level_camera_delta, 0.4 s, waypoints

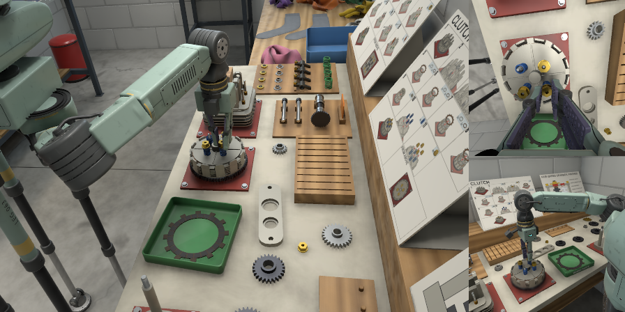R -84 575 817, 0 100 0, 97 0 -26, 16. Base. Camera 691, -6 61 79, 100 9 0

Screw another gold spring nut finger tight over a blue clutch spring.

R501500500500611500484 B500500500
